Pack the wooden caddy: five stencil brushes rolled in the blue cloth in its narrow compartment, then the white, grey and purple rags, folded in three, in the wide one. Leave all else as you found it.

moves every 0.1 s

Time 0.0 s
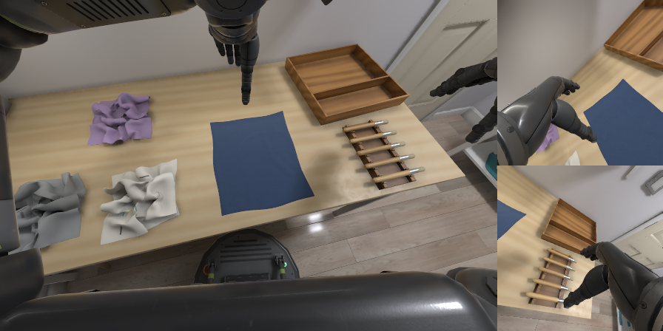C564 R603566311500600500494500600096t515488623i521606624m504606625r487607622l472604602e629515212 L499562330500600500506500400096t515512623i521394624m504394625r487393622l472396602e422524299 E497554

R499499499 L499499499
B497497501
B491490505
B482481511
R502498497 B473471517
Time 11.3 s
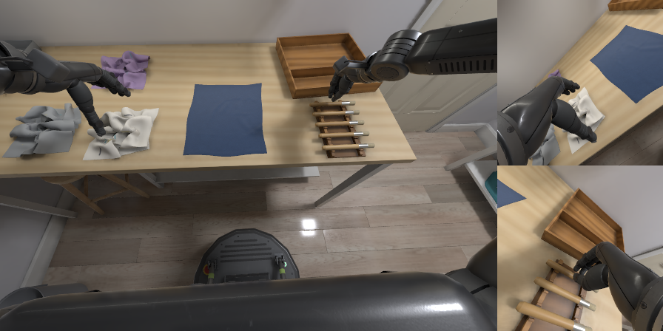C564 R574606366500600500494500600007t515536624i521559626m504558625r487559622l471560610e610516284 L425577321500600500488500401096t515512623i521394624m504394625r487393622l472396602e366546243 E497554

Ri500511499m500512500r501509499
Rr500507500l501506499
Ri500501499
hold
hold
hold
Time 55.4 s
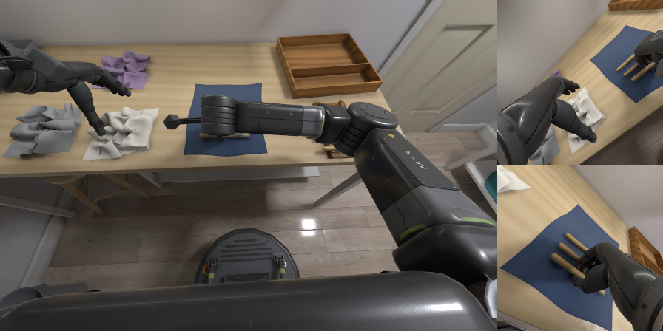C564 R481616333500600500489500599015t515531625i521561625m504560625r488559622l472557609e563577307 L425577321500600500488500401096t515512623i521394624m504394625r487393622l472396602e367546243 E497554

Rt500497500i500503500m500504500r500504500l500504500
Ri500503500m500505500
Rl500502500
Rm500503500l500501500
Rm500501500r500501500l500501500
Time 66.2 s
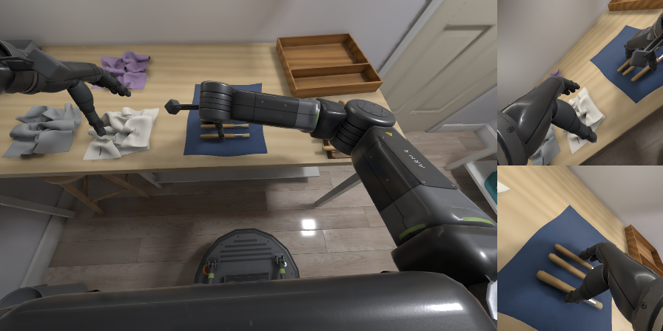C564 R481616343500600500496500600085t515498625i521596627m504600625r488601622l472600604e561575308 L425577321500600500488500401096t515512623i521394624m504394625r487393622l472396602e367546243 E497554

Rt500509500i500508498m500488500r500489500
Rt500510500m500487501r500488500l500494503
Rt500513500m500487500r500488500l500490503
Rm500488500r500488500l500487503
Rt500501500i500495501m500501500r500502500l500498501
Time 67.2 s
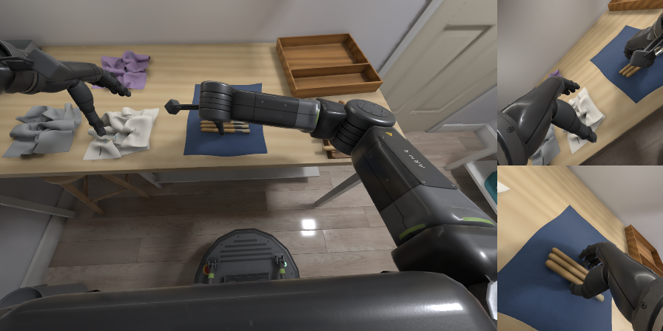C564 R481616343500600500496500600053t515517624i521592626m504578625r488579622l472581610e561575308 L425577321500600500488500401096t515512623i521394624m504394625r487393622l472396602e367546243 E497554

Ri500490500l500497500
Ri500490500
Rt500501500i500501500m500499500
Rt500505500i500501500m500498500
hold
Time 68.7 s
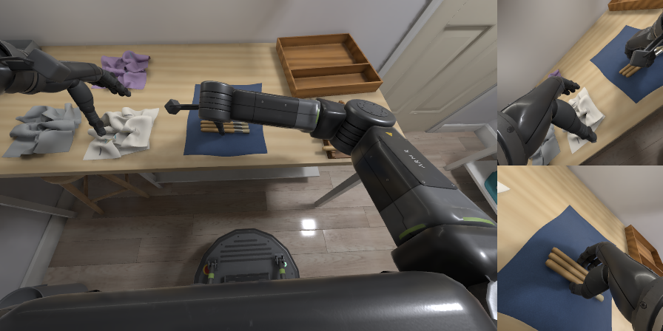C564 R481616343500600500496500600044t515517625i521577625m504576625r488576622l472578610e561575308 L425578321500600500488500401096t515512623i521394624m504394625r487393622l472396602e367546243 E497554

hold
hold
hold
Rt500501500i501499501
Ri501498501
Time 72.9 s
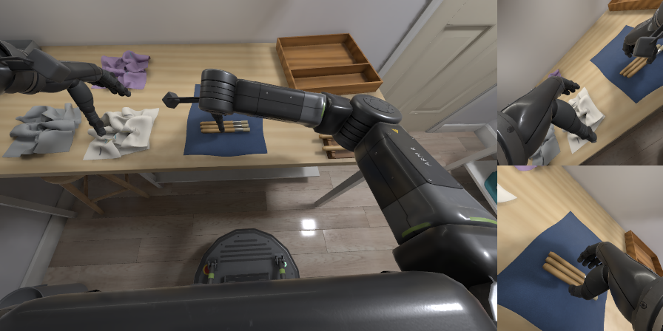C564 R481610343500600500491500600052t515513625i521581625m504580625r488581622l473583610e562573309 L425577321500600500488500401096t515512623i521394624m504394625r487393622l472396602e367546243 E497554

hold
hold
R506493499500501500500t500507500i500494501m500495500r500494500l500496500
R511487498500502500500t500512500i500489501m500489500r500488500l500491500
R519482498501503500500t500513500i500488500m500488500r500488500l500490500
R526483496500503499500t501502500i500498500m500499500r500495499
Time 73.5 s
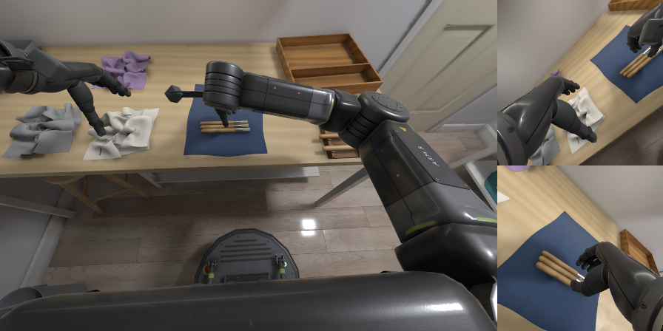C564 R485606342500600500493500600033t515523625i521571626m504571625r488570622l473575610e565572309 L425577321500600500488500401096t515512623i521394624m504394625r487393622l472396602e367546243 E497554

R537488495t501507498i500496499m500499499r500497500l500494500e531494497
R545494494500501500500t500503500i500497500m500497500r500498500l500498500e541496493
R550499494t500505499i500496499m500497500l500497500e547499489
R550500494t500507498i500496499m500497500e547501486
R550499494t500499500i500501500m500501500e546500483
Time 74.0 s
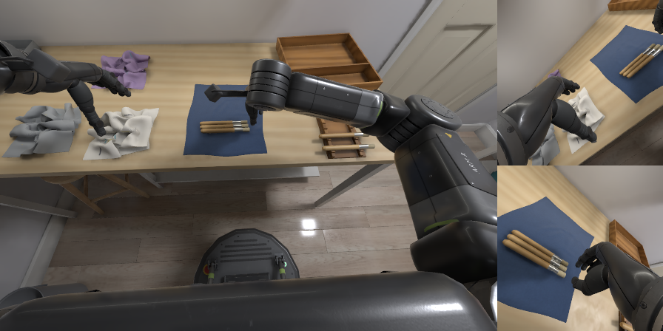C564 R508604340500600501495499600021t515531623i521566624m504568625r488567622l473569610e584570305 L425577321500600500488500401096t515512623i521394624m504394625r487393622l472396602e367546243 E497554

R549498494t500502500i500499500m500499500e546498480
R550499493t500496502i500501501e545497477
R551499493t500501500i500499500e545496473
R551499493t500497500m500499500e544495470
R550499494e543492467
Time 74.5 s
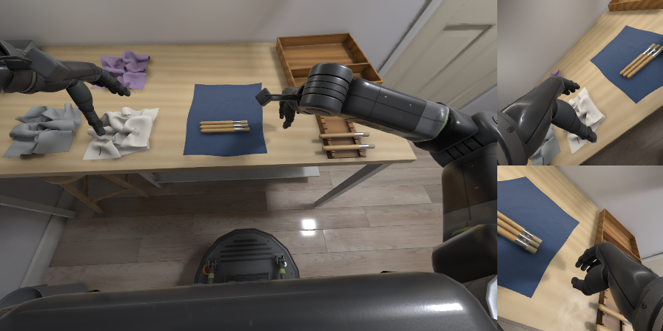C564 R532603337500600501495499600023t515528624i521566625m504567625r488567622l473569610e607569293 L425577321500600500488500401096t515512623i521394624m504394625r487393622l472396602e366546243 E497554

R549500494
R550499494i500501500
R551499493
R551499493
R550499494
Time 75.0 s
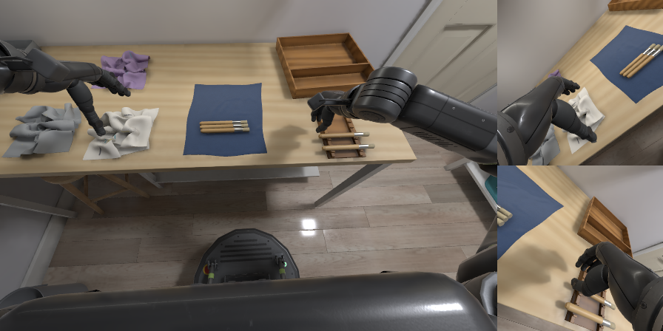C564 R553603335500600501495499600025t515527624i521567625m504566625r488567622l473569610e625564274 L425577321500600500488500401096t515512623i521394624m504394625r487393622l472396602e366546243 E497554

R548499494
R546499494
R541501494
R530507496
R519513497
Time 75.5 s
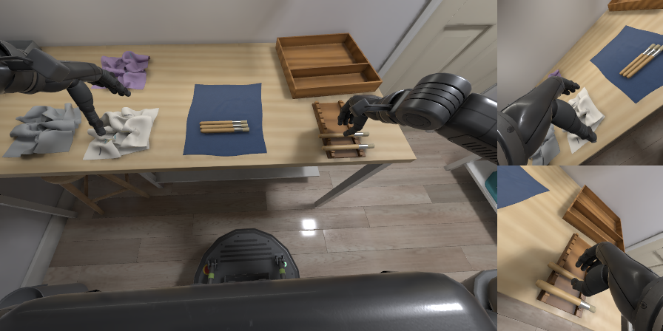C564 R575605332500600501495499600025t515527624i521567625m504566625r488567622l473569610e635557255 L424577321500600500488500401096t515512623i521394624m504394625r487393622l472396602e366546243 E497554

R509518499
R504518499
R500515500
R499510499
R499505499
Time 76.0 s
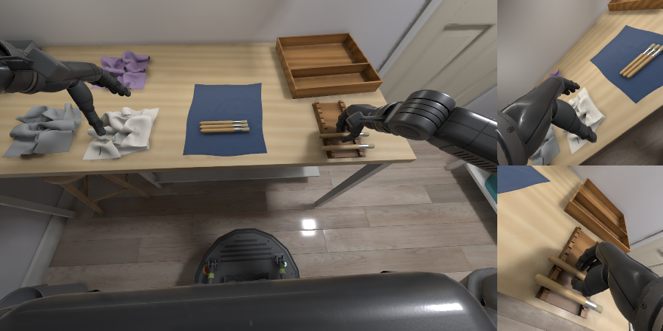C564 R576613332500600500495500600025t515527624i521567625m504566625r488567622l473569610e636558253 L424577321500600500488500401096t515512623i521394624m504394625r487393622l472396602e366546243 E497554

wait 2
R500499500
hold
Rt500503500i500497500m500496500r500495500l500495500
hold
R499500499499500500500t500503500i500497500m500495500r500494500l500494500
Rt500503500i500497500m500495500r500494500l500494500
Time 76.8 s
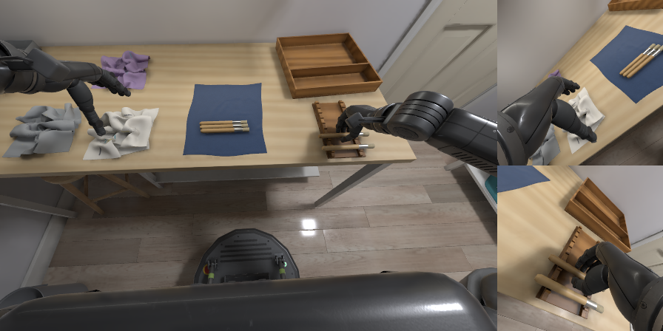C564 R576613332500600500495500600019t515530624i521564625m504562625r488562622l473564610e635559254 L424577321500600500488500401096t515512623i521394624m504394625r487393622l472396602e366546243 E497554

Ri500497500m500495500r500494500l500494500
Rt500503500i500496500m500495500r500494500l500494499
Rt500498500i500496500m500501500r500500499l500494499
Rt500499500i500496500m500501500l500495500
R501498499i500496500
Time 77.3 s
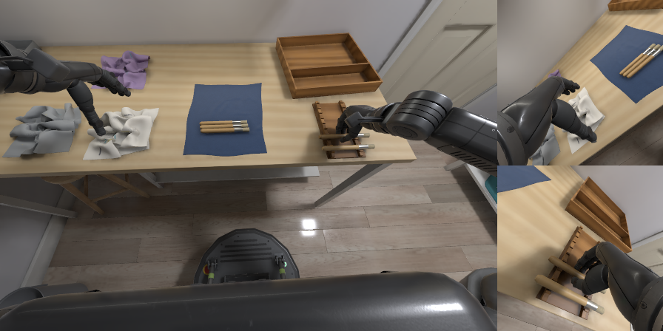C564 R576613332500600500495500600015t515529624i521559625m504559625r487558622l472554609e635559254 L425577321500600500488500401096t515512623i521394624m504394625r487393622l472396602e366546243 E497554

R500492500i500498500
R500484500t500505499i500499499m500499499l500503500
R497476500501499500500t501509498i500497499m500497499
R493473499t501512497i500496498m500497499r500499500
R479478502i500495498e494500518
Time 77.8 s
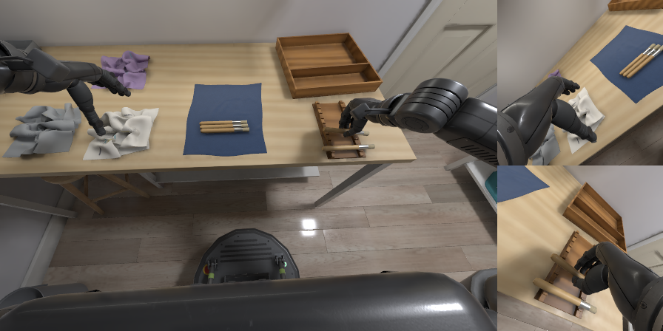C564 R575607332500600500494500600012t515532624i521558625m504559625r488559621l472556609e635557254 L424577321500600500488500401096t515512623i521394624m504394625r487393622l472396602e366546243 E497554

R466486504i499493498m500496499l500499500
R455494506500499500500
R452498506r500499500
R451499506500499500500
R451499505
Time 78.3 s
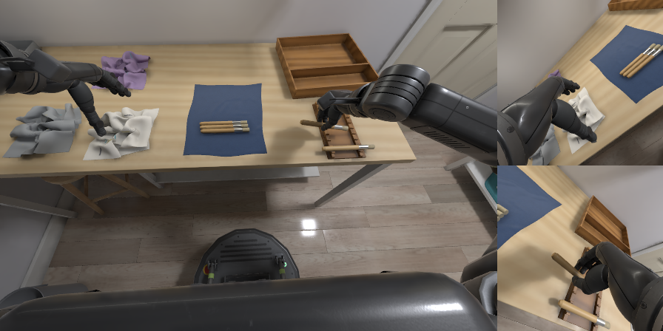C564 R555603335500600500493500600011t515532624i521558625m504558625r488557621l472555609e626564272 L425578321500600500488500401096t515512623i521394624m504394625r487393622l472396602e366546243 E497554

R450499505500499500500e466510543
R450499505
R451499506501499500500
R451499506501499500500
R451499506
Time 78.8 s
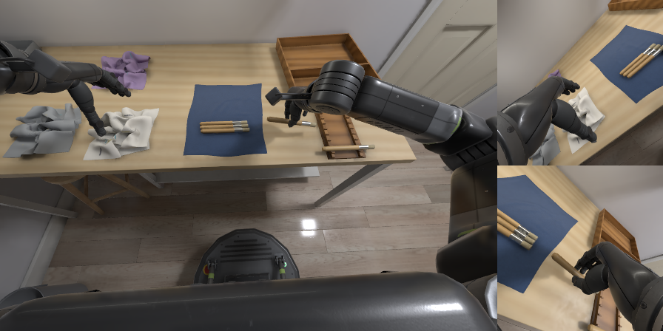C564 R533603338500600500492500600011t515532624i520558625m504558625r488557621l472555609e608569292 L425578321500600500488500401096t515512623i521394624m504394625r487393622l472396602e366546243 E497554

R451498506500499500500e456503530
R452499505e456501527
R451499505e455500524
R452499505
R452498506501499500500
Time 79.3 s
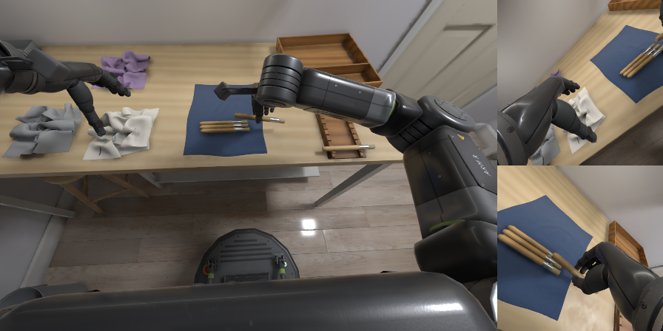C564 R507603341500600500491500600011t515532624i520558625m504558625r488557621l472555609e586569304 L425577321500600500488500401096t515512623i521394624m504394625r487393622l472396602e367546243 E497554

R452499506
R453499505500499501500
R457500505500499501500t499509498m501496498r500499500
R462502504e464497506
R474508503
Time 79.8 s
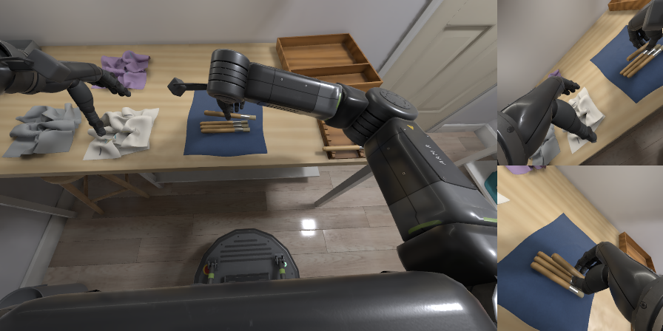C564 R485603344500600500489500599011t515532624i520557625m504558625r488556621l472555609e565569309 L425578321500600500488500401096t515512623i521394624m504394625r487393622l472396602e367546243 E497554

R484513501
R494517500
R499517499t502511497i500492497m500497499l500499500
R501514499
R501509499t502508498i500496499m500498500l500498500
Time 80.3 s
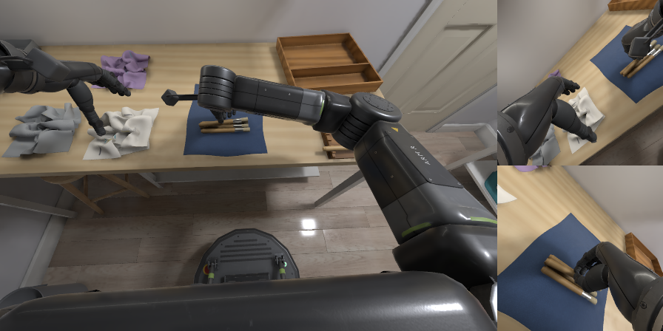C564 R480611344500600500489500599000t515540622i521551623m504555624r488556621l472554609e562573309 L425577321500600500488500401096t515512623i521394624m504394625r487393622l472396602e367546243 E497554

R501505499t501502500i500500501
Rt500499501i500501501m500500501
Rt500499500
Rt500502499i500498499m500498500
Rt501504499
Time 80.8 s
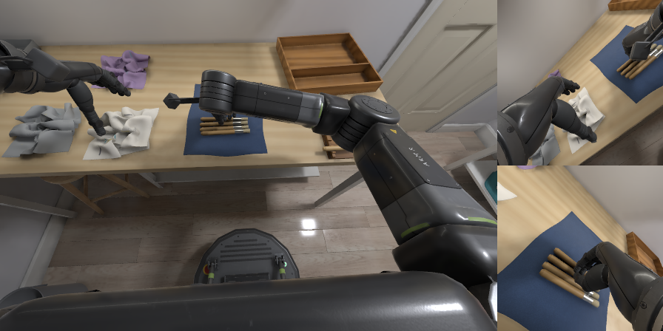C564 R480612344500600500489500599000t515540623i521553624m504554625r488556621l472553609e562573308 L425577321500600500488500401096t515512623i521394624m504394625r487393622l472396602e367546243 E497554

Rt500499502i500498501m500496501r500496500
Rt500499502i500499501
R501495500t500490502i500510501m500511501r500508500l501509500
R501488500500502500500t500486501i500517501m500513500r500516500l500514500
R504481499500503500500t500488500i500515500m500513499l500512500
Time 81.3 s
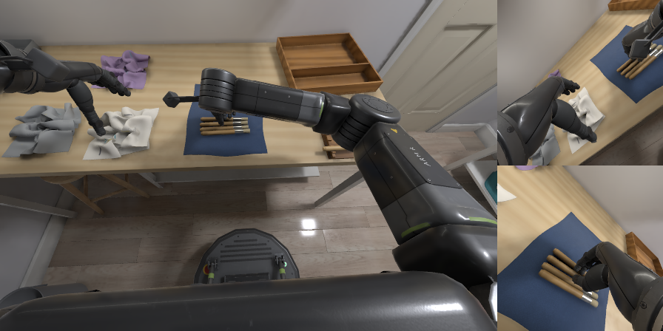C564 R481611344500600500490500599013t515532625i521560626m504560626r487561621l473561610e561573309 L425577321500600500488500401096t515512623i521394624m504394625r487393622l472396602e367546243 E497554

R508477497500504501500m500509500l501508500
R519480494500503500500l500506500
R533487491e529494498
R544495489e541498495
R549499489e546501491
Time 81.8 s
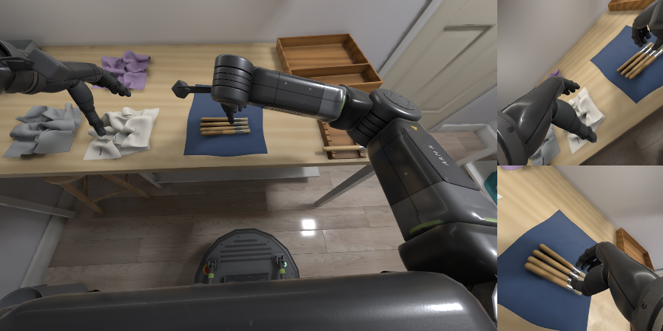C564 R492603342500600501494499600028t515526624i521568625m504568626r487569621l472571609e571570308 L425578321500600500488500401096t515512623i521394624m504394625r487393622l472396602e367546243 E497554

R549500488e547503488
R549499488e546501485
R548499487499500500500e546500482
R549500487e547499479
R549499488e546497476
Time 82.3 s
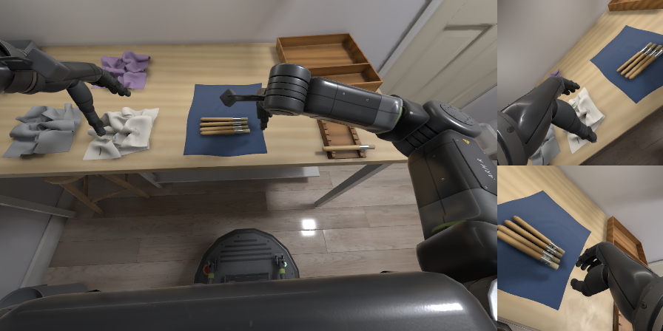C564 R515604336500600500494500600028t515526624i521568625m504568626r487569621l472571609e594570301 L425577321500600500488500401096t515512623i521394624m504394625r487393622l472396602e367546243 E497554

R550500488e546496472
R549499488
R548499487
R549499487
R549499487
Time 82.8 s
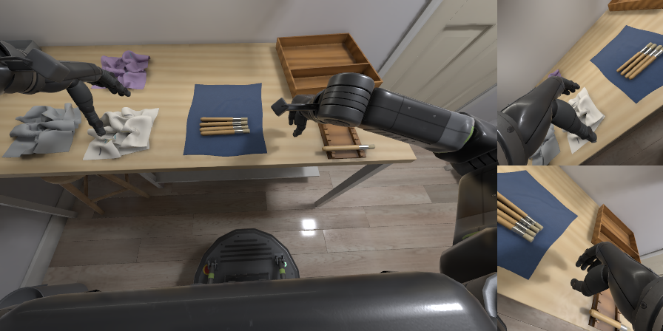C564 R538604330500600500494500600028t515526624i521568625m504568626r487569621l472571609e616568285 L425577321500600500488500401096t515512623i521394624m504394625r487393622l472396602e366546243 E497554

R548499488
R548499488
R549499488
R549500487
R546500488
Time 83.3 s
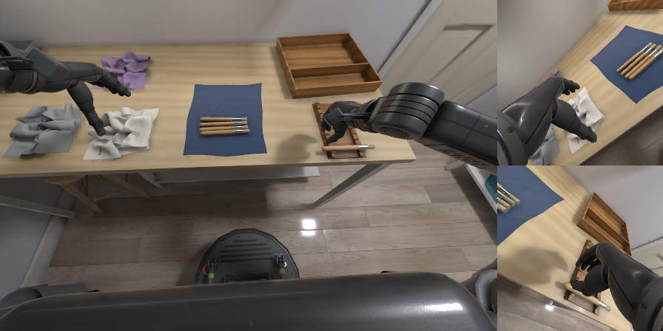C564 R562604325500600500494500600028t515526624i521568625m504568626r487569621l472571609e633560261 L424577321500600500488500401096t515512623i521394624m504394625r487393622l472396602e366546243 E497554

R542500489
R534504491
R524511494
R513517497
R505519499
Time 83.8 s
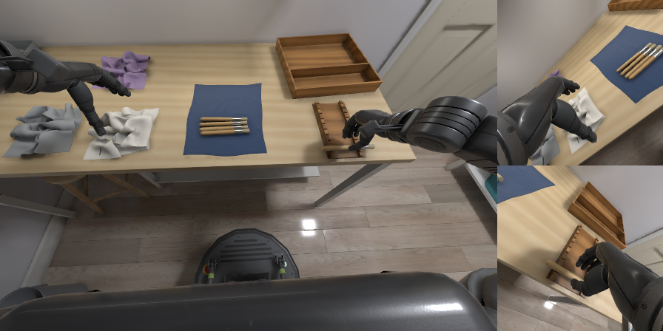C564 R577608322500600500494500600028t515526624i521568625m504568626r487569621l472571609e638553245 L424577321500600500488500401096t515512623i521394624m504394625r487393622l472396602e366547243 E497554

R501517500
R499513499
R499508499
R500503499
hold
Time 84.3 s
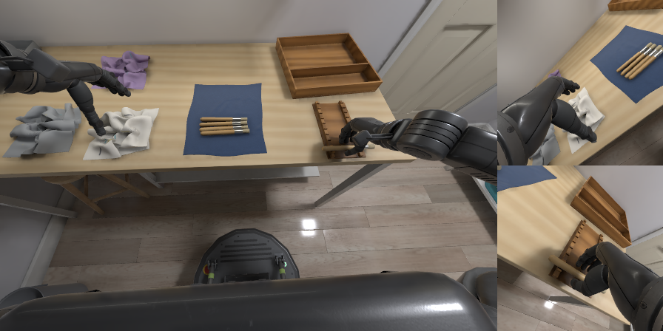C564 R577614321500600500494500600028t515526624i521568625m504568626r487569621l472571609e638554245 L424577321500600500488500401096t515512623i521394624m504394625r487393622l472396602e366546243 E497554

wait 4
R499499500
hold
hold
hold
R500499499t500506500i500495500m500495500r500495500l500495500
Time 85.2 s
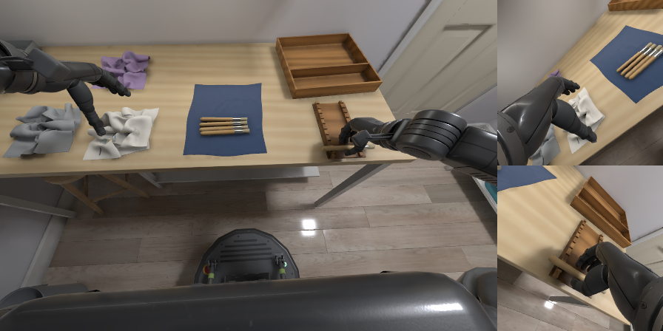C564 R577614322500600500494500600028t515526624i521568625m504568626r487569621l472571609e638554246 L424577321500600500488500401096t515512623i521394624m504394625r487393622l472396602e366546243 E497554

R500499498501501500500
Rt500506500i500495500m500494500r500495500l500495500
Rt500504500i500495500m500494500r500495500l500494500
Rt500504500i500495500m500494500r500495500l500494500
Rt500504500i500495500m500494500r500495500l500494500
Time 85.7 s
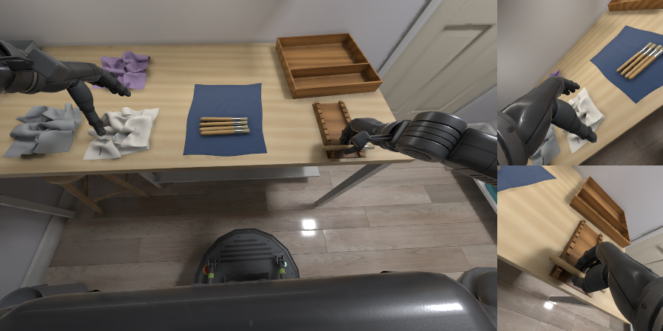C564 R577614321500600501495499600013t515532625i521560626m504560626r487560621l472561610e638554245 L424577321500600500488500401096t515512623i521394624m504394625r487393622l472396602e366546243 E497554

Rt500501499i500499499m500499499r500494500l501494500
R500496499t500506498i500498499m500499499r500494500
R500489499t501511496i500496498m500498498r500499500
R498480500t501514496i500495499r500498499
R495473501499500500500t500512497m500497499r500498499
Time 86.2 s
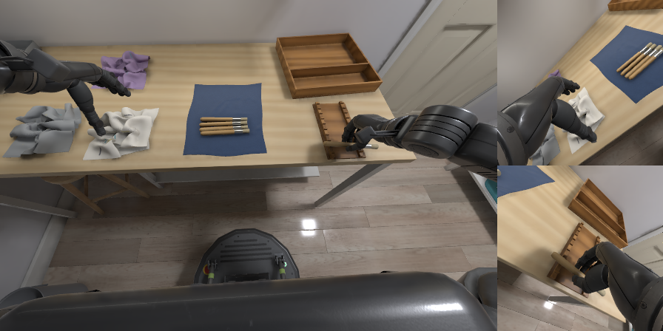C564 R577610321500600500495500600011t516534624i521560625m504559625r487557622l473556610e638553245 L424577321500600500488500401096t515512623i521394624m504394625r487393622l472396602e366546243 E497554

R486474503499499500500i500494498
R472482506i500493498e492511531
R460491509500499500500r501498499e487516544
R453497511500499500500
R451499511500499500500
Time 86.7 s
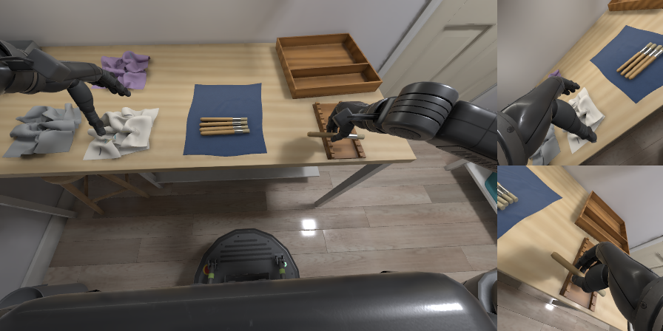C564 R560603325500600500493500600011t516534624i521560626m504559626r488557622l473556610e633559260 L424577321500600500488500401096t515512623i521394624m504394625r487393622l472396602e366546243 E497554

R450499511
R451499510500499500500
R451499510
R451499511501499500500e460511545
R450499511501499500500e458508542
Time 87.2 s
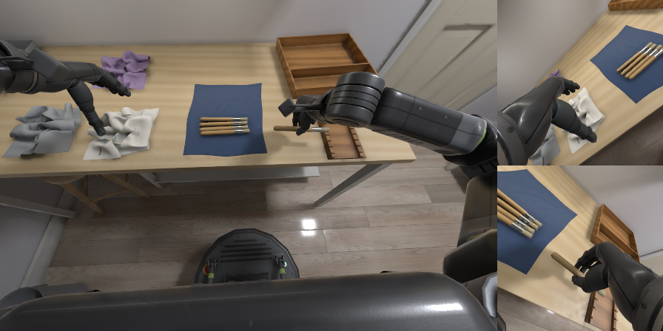C564 R536603330500600500492500600011t516534624i521560626m504559625r488557622l473556610e616568284 L425577321500600500488500401096t515512623i521394624m504394625r487393622l472396602e366546243 E497554

R451499511
R452498510500499500500
R451498510
R451499510
R452499510501499501500e454501523
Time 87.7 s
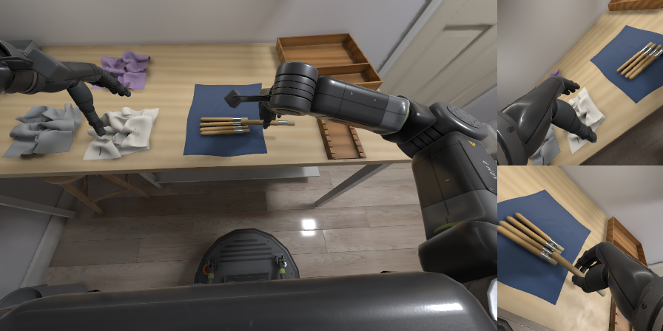C564 R512603336500600499491501600011t516534624i521560626m504559625r488557622l473556610e594571301 L425577321500600500488500401096t515512623i521394624m504394625r487393622l472396602e366546243 E497554

R452499510e455498520
R452498511501499500500t498510497
R452499511500499500500
R454499510
R458500509500499501500
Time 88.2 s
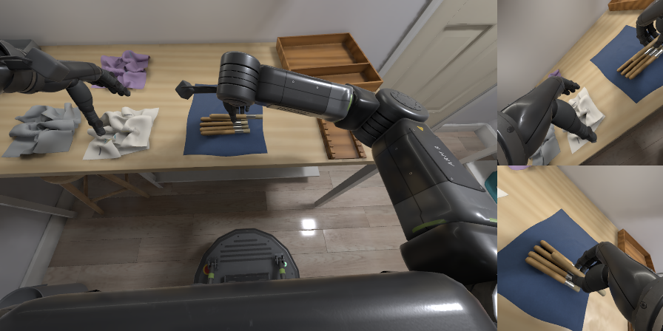C564 R491603341500600499489501599011t516534624i521560626m504559625r488557622l473556610e571570308 L425577321500600500488500401096t515512623i521394624m504394625r487393622l472396602e367546243 E497554

R466504507
R478510504501499501500
R489515502
R497518500e497506498
R500516500
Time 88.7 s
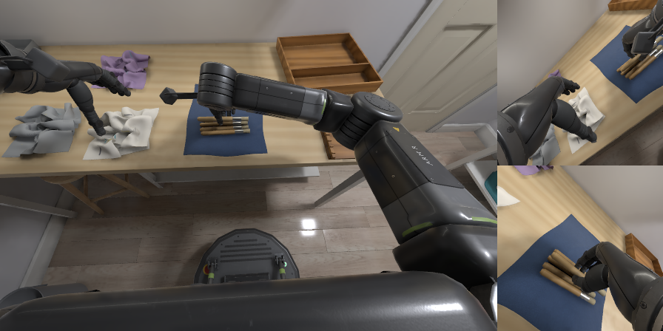C564 R480609343500600500488500599011t516534624i521560626m504559625r488557622l473556610e562572309 L425577321500600500488500401096t515512623i521394624m504394625r487393622l472396602e367546243 E497554

R501512499
R501507499500500500500
hold
hold
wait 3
R502498499
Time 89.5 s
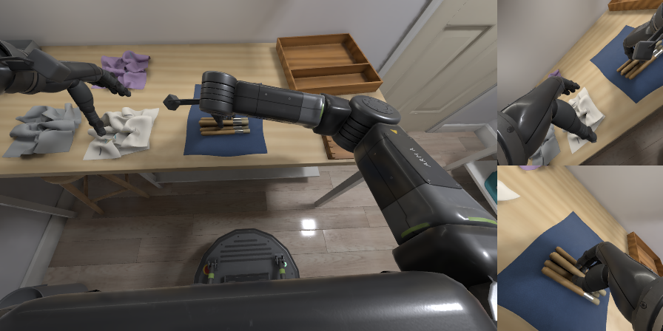C564 R480612343500600500488500599011t516534624i521560626m504559625r488557622l473556610e562574308 L425577321500600500488500401096t515512623i521394624m504394625r487393622l472396602e367546243 E497554

hold
hold
hold
R501500499500499500500
R501501499500497500500
R501501499500496500500
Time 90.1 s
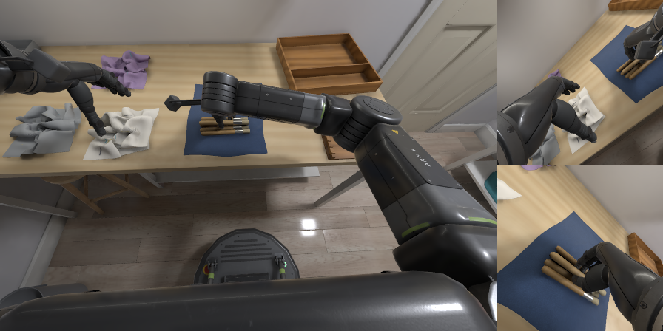C564 R481612343500600500486500599011t516534624i521560626m504559625r488557622l473556610e563574308 L425577321500600500488500401096t515512623i521394624m504394625r487393622l472396602e367546243 E497554

R501500499501497500500
hold
hold
hold
Rt499505499i500496499m500499500r500499499
Rt500499500i500499500m500499500r500499500
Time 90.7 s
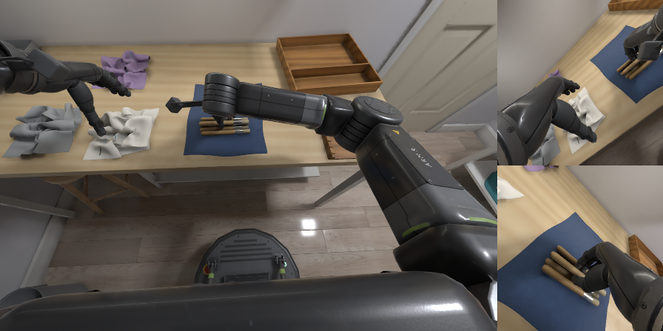C564 R481613343500600500484500599011t516533625i521560626m504559626r488557622l473556610e563574308 L425577321500600500488500401096t515512623i521394624m504394625r487393622l472396602e367546243 E497554

Ri500501500m500501500r500501500l500501500
Rt500499500i500502500m500502500r500502500l500502500
Rt500499500i500503500m500503500r500503500l500503500
Rt500498500i500503500m500503500r500503500l500504500
Rt500496500i500504500m500505500r500507500l500507500
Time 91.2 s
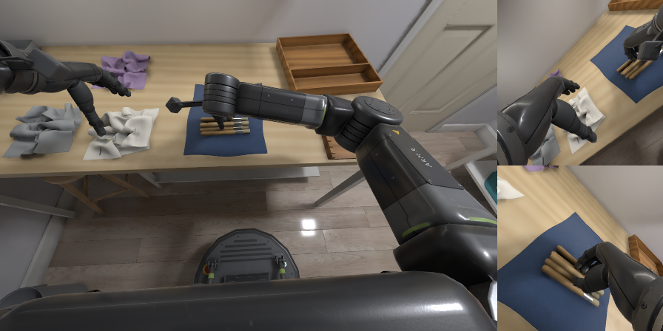C564 R481613343500600500484500599017t516531625i521563626m504562626r488560622l473559610e563574308 L425577321500600500488500401096t515512623i521394624m504394625r487393622l472396602e367546243 E497554

Rt500497500i500502500l500507500
Rl500507500
hold
hold
Rt499500500
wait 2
